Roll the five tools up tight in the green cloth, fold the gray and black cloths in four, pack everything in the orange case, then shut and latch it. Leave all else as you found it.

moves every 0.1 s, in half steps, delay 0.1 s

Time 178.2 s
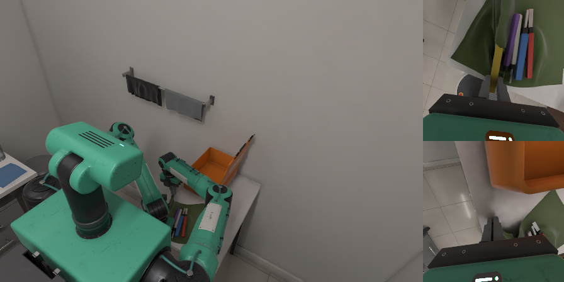C538 R474760470515598490587482453002e523686405 L469755413505598521597500476015e413669469

hold
hold
hold
hold
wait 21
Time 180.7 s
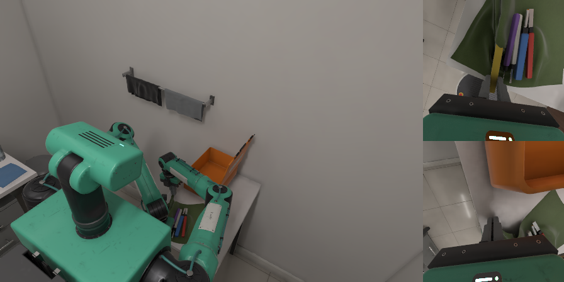C538 R474760470515598490587482453002e523686405 L469755413505598521597500476015e413669469

hold
hold
hold
hold
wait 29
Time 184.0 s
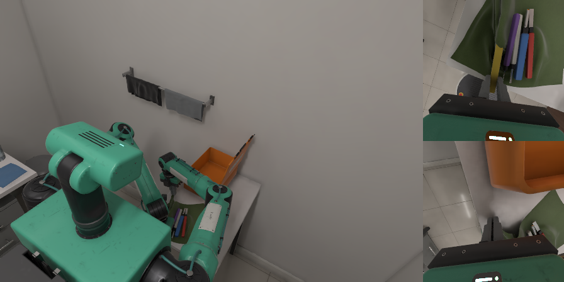C538 R474760470515598490587482453002e523686405 L469755413505598521597500476015e413669469

hold
hold
hold
hold
hold
R502498504504500498490
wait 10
R503498506
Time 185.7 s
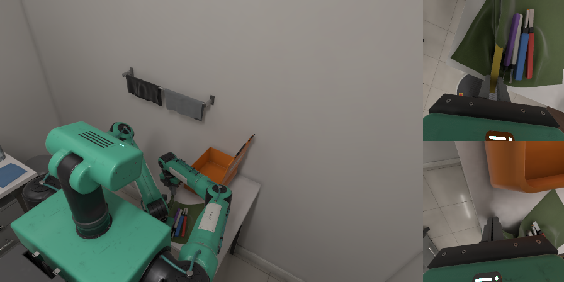C538 R474761470516598490586482453002e523686405 L469755413505598521597500476015e413669469

R503498508
R502496510
R502496510
R503496511
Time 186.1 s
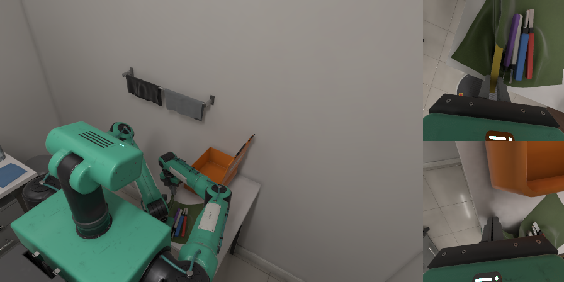C538 R474760471516598490586481453002e522686406 L469755413505598521597500476015e413669469

R503498511
R505498513
R505496513
R505496513
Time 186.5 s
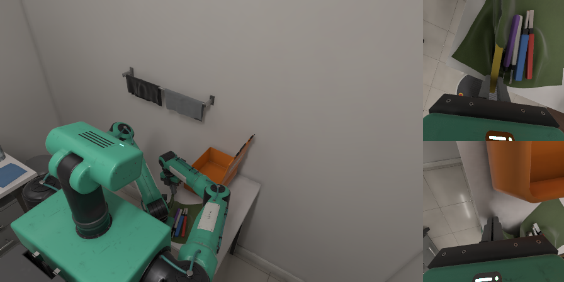C538 R474760472516598490586481453002e521686406 L469755414505598521597500476015e413669469

R505496513
R506496514
R506496514 L498496484497502500500
R505496513
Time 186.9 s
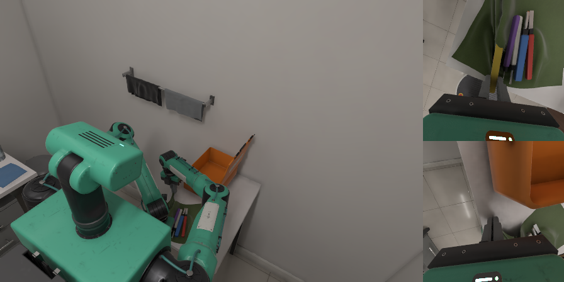C538 R474760473516598490586481453002e520686406 L469755413505598521597500476015e413669469

R503496511
R503496514
R503496514
hold
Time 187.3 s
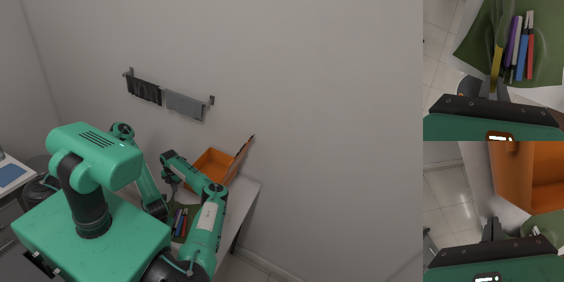C538 R475760475516598490587481454002e519685406 L469755414505597522597500476015e413669469

hold
hold
hold
hold
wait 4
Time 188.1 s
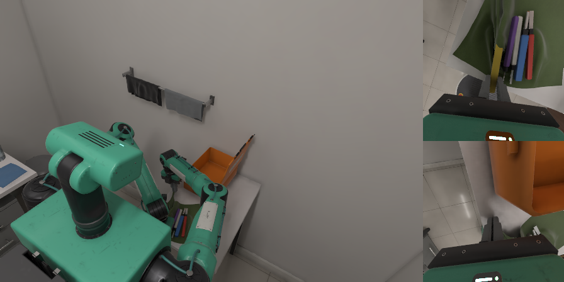C538 R475760475516598489587481454002e519685407 L469755414505597522597500476015e413669469

hold
hold
hold
hold
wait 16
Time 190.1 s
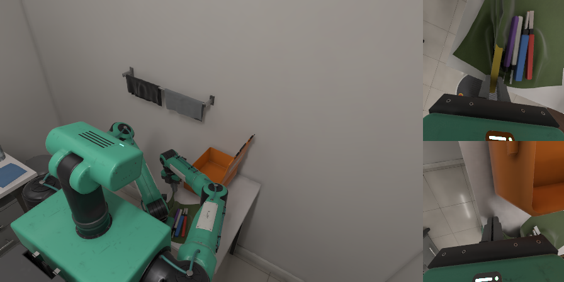C538 R475760475516598489587481454002e519685407 L469755414505597522597500476015e413669469

hold
hold
hold
hold
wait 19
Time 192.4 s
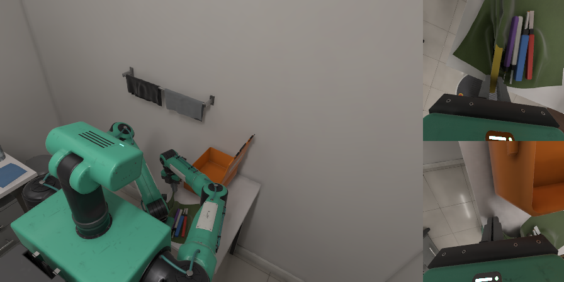C538 R475760475516598489587481454002e519685407 L469755414505597522597500476015e413669469

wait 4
R503496511
R503496514
R502496516
R502496516
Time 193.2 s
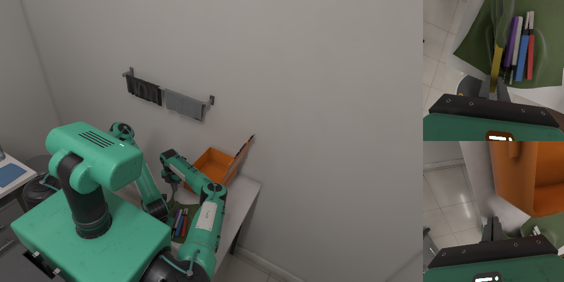C538 R474760476516598489587481454002e518685407 L469755414505597522597500476015e413669469

R502496516
R502496516
R502496516
R502496516
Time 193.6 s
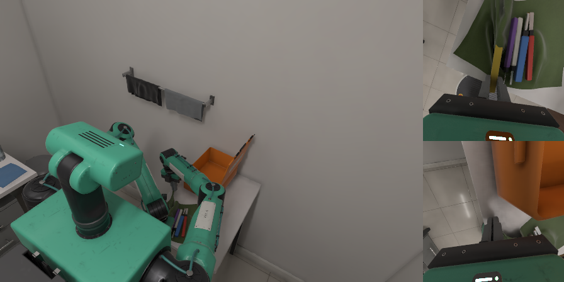C538 R474760477516598489587481454002e516685407 L469755414505597522597500476015e413668469

R503496517
R502496518
R502496518
R503494517
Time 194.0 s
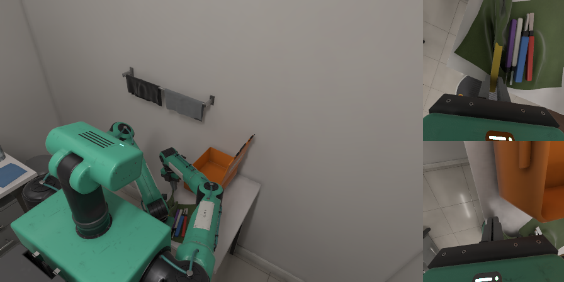C538 R474760478516598489587481454002e514685407 L469755414505597523597500477015e413668469

R503494517
R502496518
R502496518
R502494518
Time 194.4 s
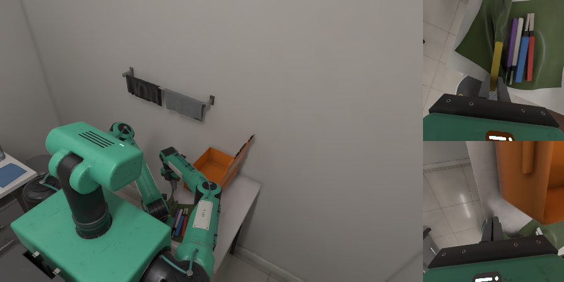C538 R473760479516598488587481454002e513685408 L469755414505597523597501477015e413668469

R502494518
R503496517
R503496514
hold
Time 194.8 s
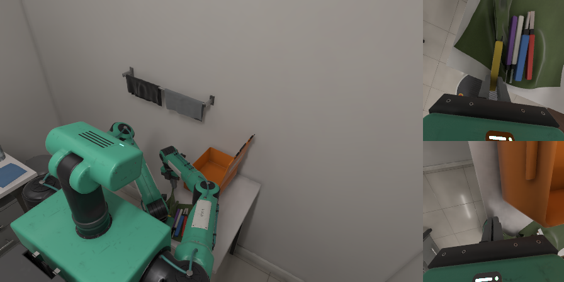C538 R473759481516598490587481454002e511685408 L469755413505597522597500476015e413669469

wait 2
L500498486
L500498483497500500500
L500498480
L501496479494500500500
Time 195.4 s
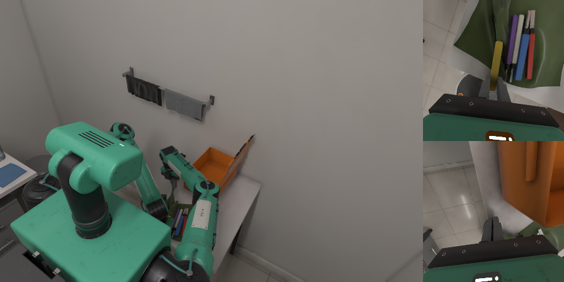C538 R473759481516598490587481454002e511685408 L468755413505597522597500477015e413669469

L501496479
L501498479
L500498477496500499500
L501496476
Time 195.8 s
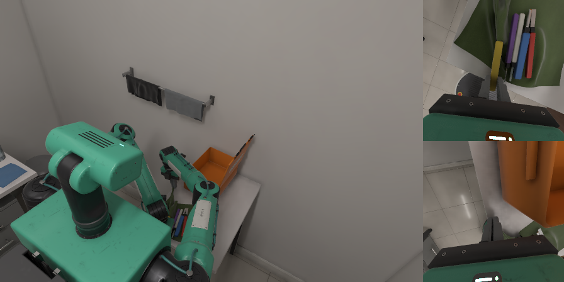C538 R473759481516598489587481454002e511685408 L469755412504597522598500478015e414669469

L499496475494502500500
L499496475493502502500
R503496511 L499496475493500502500
R500498497500500500500 L500498497500500500500
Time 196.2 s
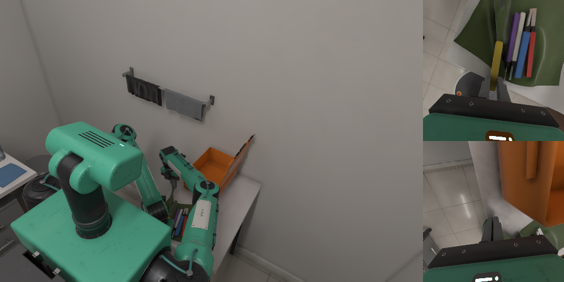C538 R473759480516598489587481454002e511685408 L469755411504597522598500480015e415670468

L499500499497504500500
hold
hold
hold
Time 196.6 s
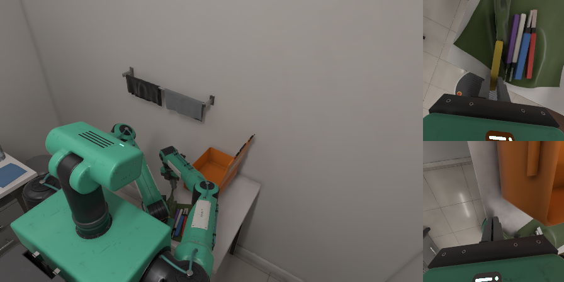C538 R473759480516598487587480454002e510685408 L469755412504597522598500480015e414670468

hold
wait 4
R503490503 L498492490487502502500
R503484503 L498488490480502503500
R502482504 L498488490479500502500
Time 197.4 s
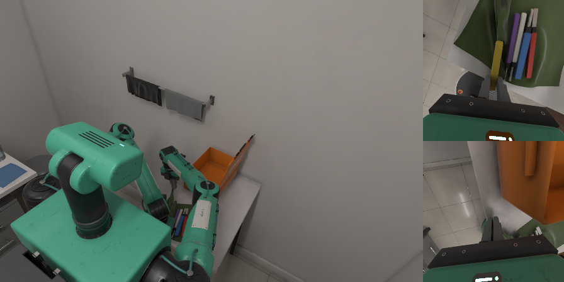C538 R473758479516598487587480454002e511685408 L469754412503598517598500480015e413669469

R503482506 L501488490482500502500
R503480506 L500486492480502503500
R503480503 L500486492480502503500
R503480503 L500486492480500503500
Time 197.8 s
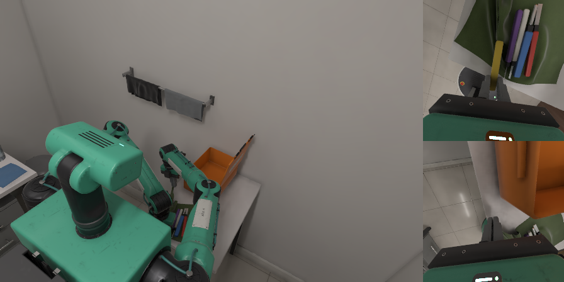C538 R473755480516598487587480454002e512683408 L468752412501600505598500480015e407668470

R503480503 L501488493480500503500
R501480501 L501488493480502503500
R501482496 L501488499483502503500
R500484494 L501488501486500503500
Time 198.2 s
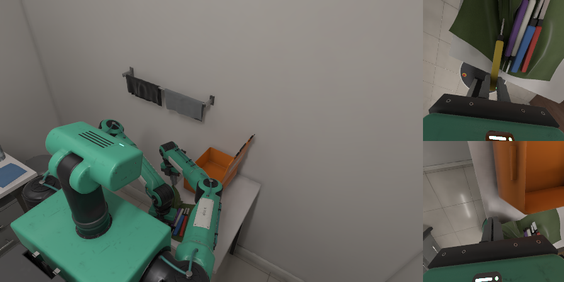C538 R473752480516598489587481454002e513682409 L469749412499600492598499479015e401667471

R501484496 L501488501486498503500
R501482496 L501490501487500502500
R500482494 L501492501487500502500
R501484493 L501492501487500502500
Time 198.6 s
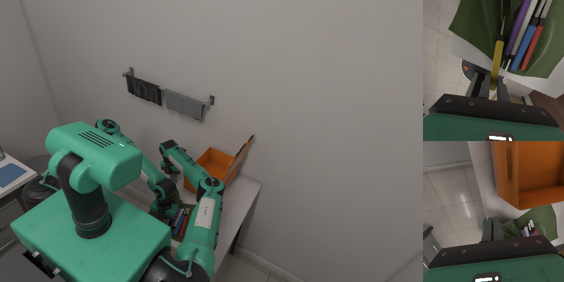C538 R473748480516598489587481454002e515680409 L469747413497598482598499480015e397667472

R501484493 L501492501486500503500
R500484494 L501492501487500505500
R500486494 L501494501489500503500
R501490496 L501496499
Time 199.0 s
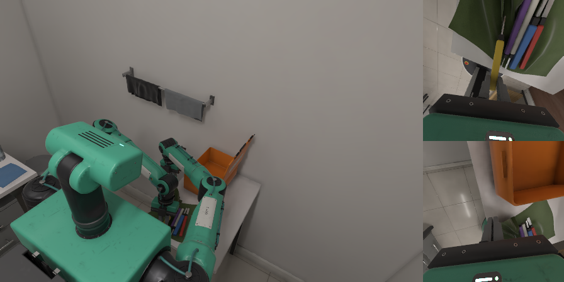C538 R473745479516598489587481454002e516679409 L469745414495596473598499480015e394668472

L500498497496500502500
hold
hold
L498498493503500500500
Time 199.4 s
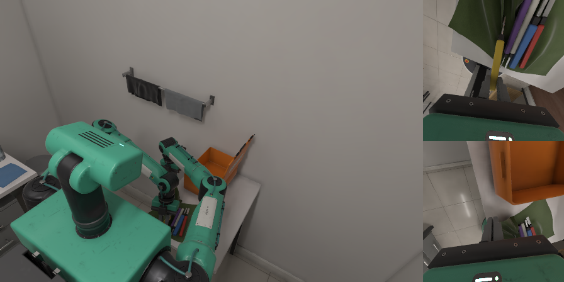C538 R473745479516598489587481454002e517678409 L469745414495596471598499480015e393669472

L498494490508500500500e510488501
L498490490511500500500e516478501
L498488490513500498500e514484500
L498490490513500498500e510488501
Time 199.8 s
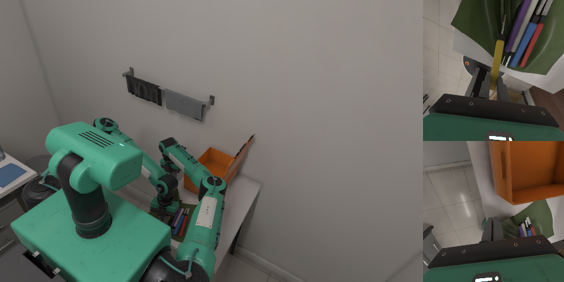C538 R473745479516598489587481454002e517678409 L469744412495597477598500480015e396666472

L496492490511500500500e510488501
L497494494517502497500e518486498
L498498496522506494500
L497500494524508492500
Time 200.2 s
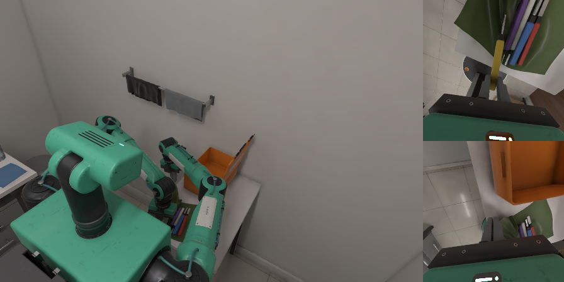C538 R473745479516598488587481454002e516678409 L468743411498599488598500479015e399663472

L497502494525508494500
L497502494525508494500
L498500496525508494500
L497500497524508495500
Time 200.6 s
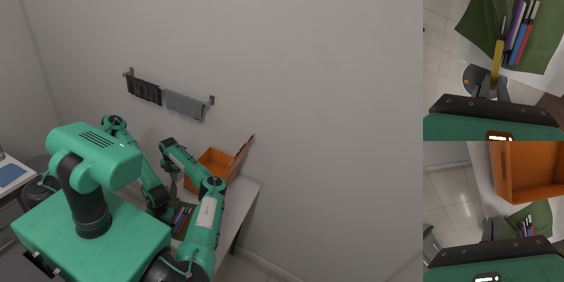C538 R473745479516598489587481454002e516678409 L467743411502600507596499473015e405661471

L496500496522508494500
L498500496515504495500
hold
hold
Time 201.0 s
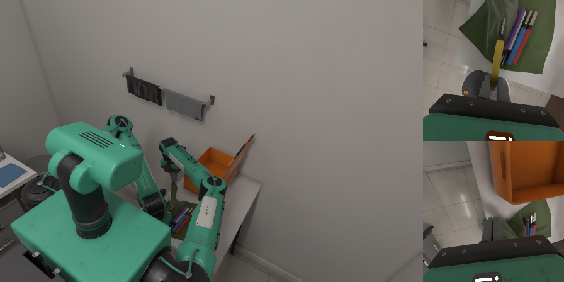C538 R473745479516598489587481454002e516678409 L467744410506598520595500469015e412660470

hold
hold
R501498499
R501498501501500501500
R502498504
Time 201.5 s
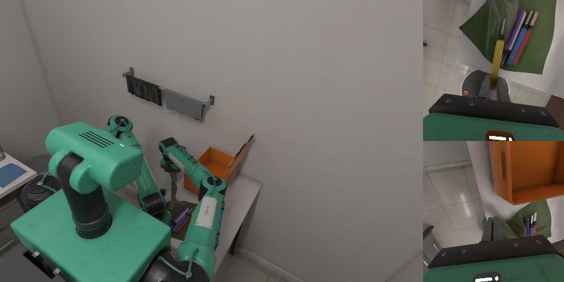C538 R473745479516598489587481454002e516678409 L467744410506598520595500469015e412660470

R502498507
R500500506503500500500
R502500504
R503498506501500501500
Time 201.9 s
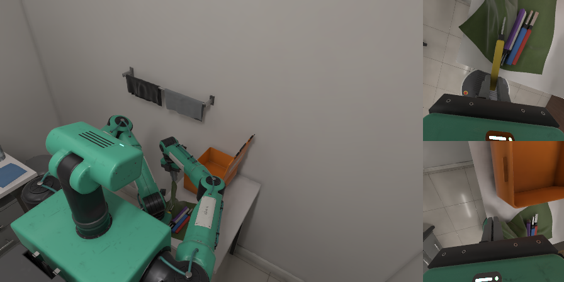C538 R473745481515598489587482454002e515678409 L467744410506598520595500469015e412660470

R502498507501500501500
R500498506
R502498504501500501500
R502498504
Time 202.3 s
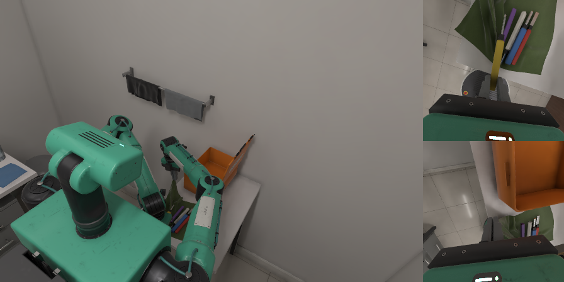C538 R474745483515598490587482453002e514678409 L467744410506598520595500469015e412660470

R503500506501500501500
R502500507503500500500
R502500504504500501500
R502498504
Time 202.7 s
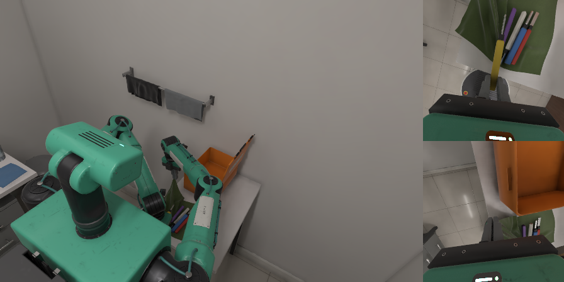C538 R474745485514599491587484453002e512678409 L467744410506598520595500469015e412660470

R503498506e487496502
R500498506e484490502
R503498506501500501500e489496503
R502498504
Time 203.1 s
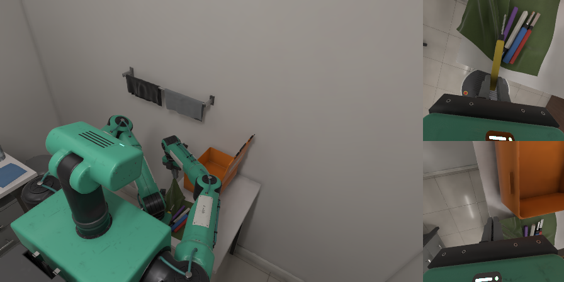C538 R474746486513599492587485453002e511677410 L467744410506598520595500469015e412660470

R502500504501500501500
R500498503
R500498500
hold
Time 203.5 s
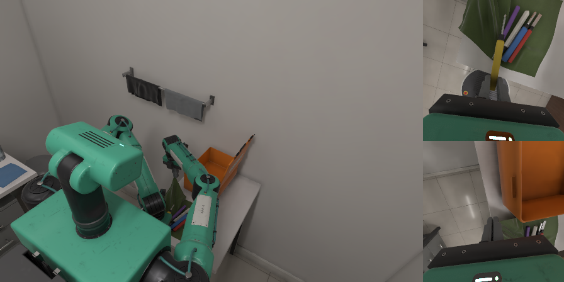C538 R474746488512599493587486453002e510677410 L467744410506598520595500469015e412660470

hold
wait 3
R501496496
hold
hold
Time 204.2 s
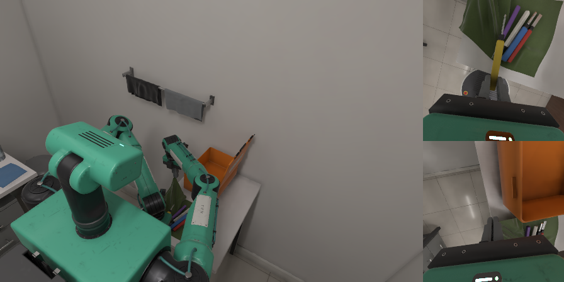C538 R474746488512599493587486453002e510677410 L467744410506598520595500469015e412660470

R501498496
hold
hold
R501504490
R500512483501500499500
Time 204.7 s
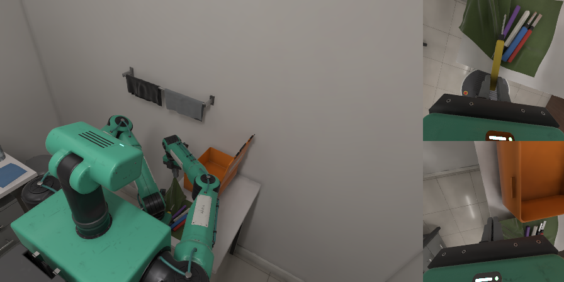C538 R474746488512599493587486453002e510677410 L467744410506598520595500469015e412660470

R501516482
R501516482499500499500
R501514482
R500514480499500499500
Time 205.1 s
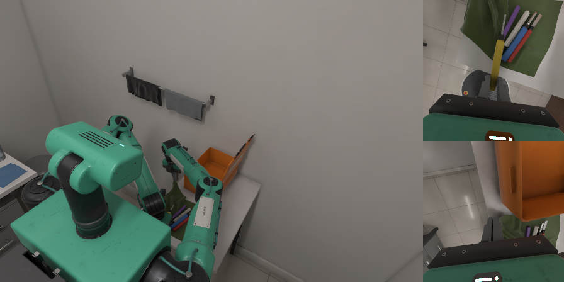C538 R474750484514599493587485453002e513680409 L467744410506598520595500469015e412660470

R501516482500500497500
R501516482500500497500
R502514483
R501516484499500499500
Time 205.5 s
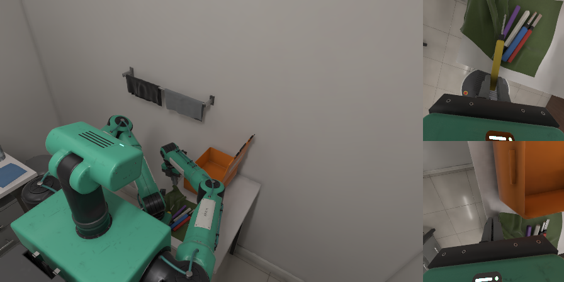C538 R474754481515599492587483453002e515682408 L467744410506598520595500469015e412660470

R500516486
R500516486499500499500
R503516486500500497500
R501514487500500497500
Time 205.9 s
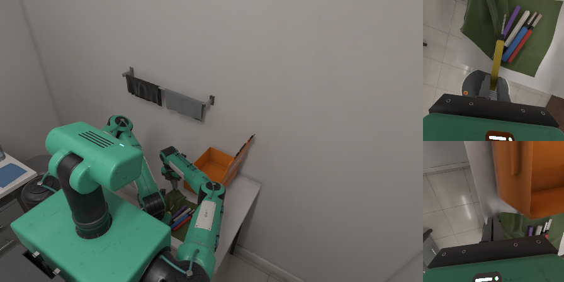C538 R474758478517598491586481453002e516684407 L467744410506598520595500469015e412660470

R500514486499500499500
R500514486499500499500
R501510490
hold
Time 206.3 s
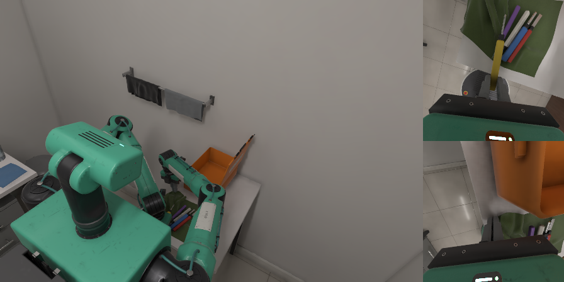C538 R474761476518598491586480454002e517687407 L467744410506598520595500469015e412660470

hold
R501500499500500500518
hold
R501500496
hold
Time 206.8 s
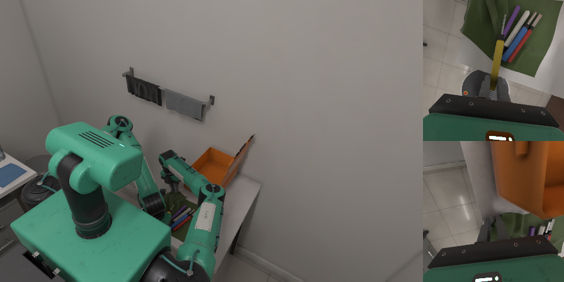C538 R474762476518598490586480454020e516687407 L467744410506598520595500469015e412660470

hold
hold
R497486497501500501503
R496476496501500501506
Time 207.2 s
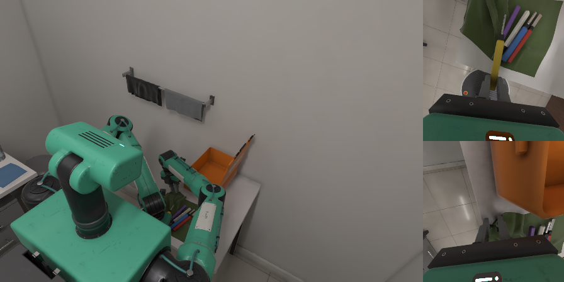C538 R474761476518598491586480454020e517687407 L467744410506598520595500469015e412660470

R494472494501500501500e506482503
R494472494500500503500
R496472496500500503500
R498474493502500504504
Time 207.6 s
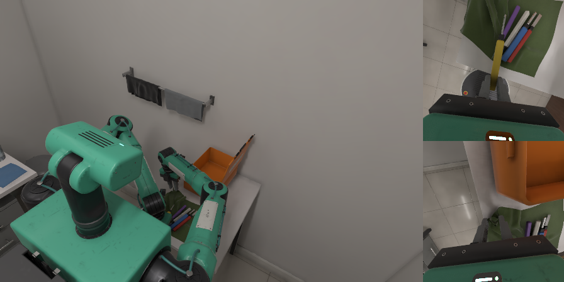C538 R473756475516598491587481453026e519684407 L467744410506598520595500469015e412660470

R515474478506500511500
R532470464510500518500
R543468455512500520500
R541470454510500521503
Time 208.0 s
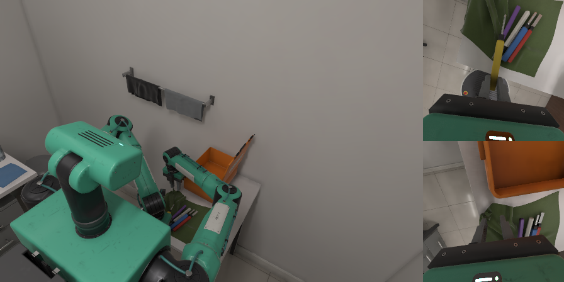C538 R477750470507600497588492453030e531683404 L467744410506598520595500469015e412660470

R540472455509500520500e591504451
R541470457509500520500e587502447
R541470457510500521500e582504443
R543474455510500521500
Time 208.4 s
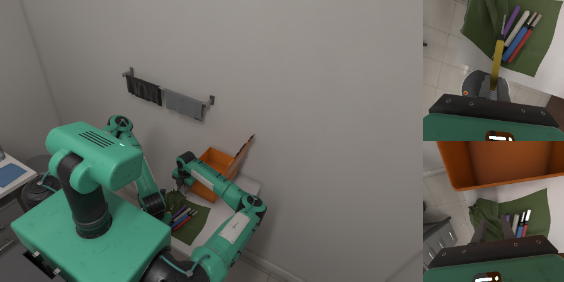C538 R486743461492600505588509453033e552683393 L467744410506598520595500469015e412660470

R554484458510500521500
R567494459509500520500
R574498457509500520500
R574498457510500521500e567514407
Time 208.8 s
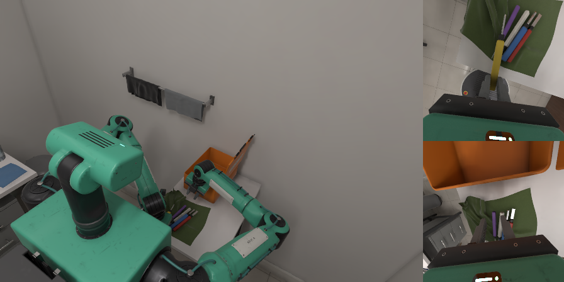C538 R499741452477596513585527454033e570686376 L467744410506598520595500469015e412660470

R573500459512500520500e560510405
R573498459512500520500
R573500459509500520500
R568500463509500520500
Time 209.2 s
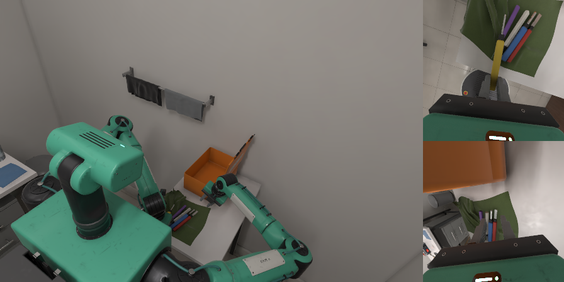C538 R516741443462590521579543457033e584689355 L467744410506598520595500469015e412660470

R540498475
R511498491
R496498502500500500500
hold
